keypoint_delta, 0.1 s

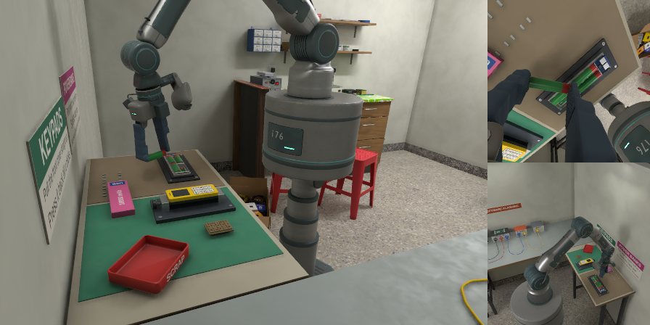R -219 276 865, 13 98 18, 56 -22 80, 63. Base. Camera 351, 1 34 94, 100 -3 0

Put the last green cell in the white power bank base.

R525500504512499505456500517 B500500500
